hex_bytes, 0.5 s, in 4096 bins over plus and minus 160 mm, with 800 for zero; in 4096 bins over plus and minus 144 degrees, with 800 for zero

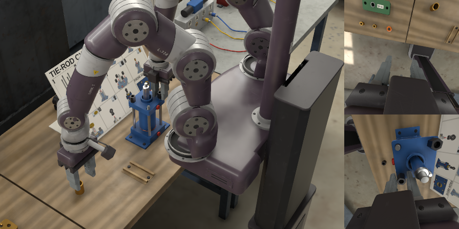R -39 1146 1358, 1 100 0, -86 1 51, 25. L -225 1019 876, -1 100 0, 58 0 82, 46. Base. Camera 1321, 0 67 74, 100 0 0

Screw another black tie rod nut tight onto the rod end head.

7FD7FE8047FE8034B5BBD80080080080080080082A800800800
